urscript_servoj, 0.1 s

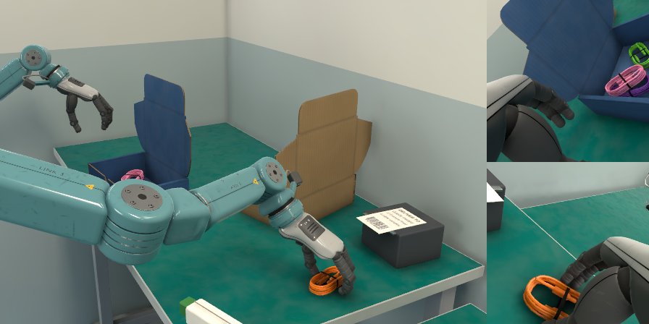R joints 77 34 -68 61 28 -79 109, 697 -385 818, 28 7 -96, 26 -97 1, 51, tips 15 14 125, 21 78 126, 4 82 125. L joints 26 55 10 113 75 -82 -13, 495 369 942, 11 -7 -99, -84 52 -13, 56, tips 15 -11 124, 21 -82 125, 4 -83 125. Torso joints 229. Base. Camera 105 -1058 1374, 48 80 -35, 86 -52 0
servoj([1.3376, 0.5932, -1.1812, 1.0609, 0.4964, -1.3843, 1.9027]) # right
rq_move(119) # right
set_thumb([0.015, 0.014, 0.125]) # right
set_index([0.021, 0.078, 0.126]) # right
set_middle([0.004, 0.082, 0.125]) # right
servoj([0.4569, 0.9628, 0.1781, 1.9711, 1.3165, -1.4294, -0.2268]) # left
rq_move(106) # left
set_thumb([0.015, -0.011, 0.124]) # left
set_index([0.021, -0.082, 0.125]) # left
set_middle([0.004, -0.083, 0.125]) # left
set_torso([0.229])
set_base([0.000, 0.000, 0.0000])

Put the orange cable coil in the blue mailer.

servoj([1.3340, 0.5926, -1.1783, 1.0582, 0.5047, -1.3784, 1.9008]) # right
rq_move(141) # right
set_thumb([0.015, 0.018, 0.125]) # right
set_index([0.021, 0.072, 0.126]) # right
set_middle([0.004, 0.077, 0.125]) # right
servoj([0.4593, 0.9627, 0.1761, 1.9702, 1.3161, -1.4297, -0.2263]) # left
set_base([0.000, 0.000, 0.0002])
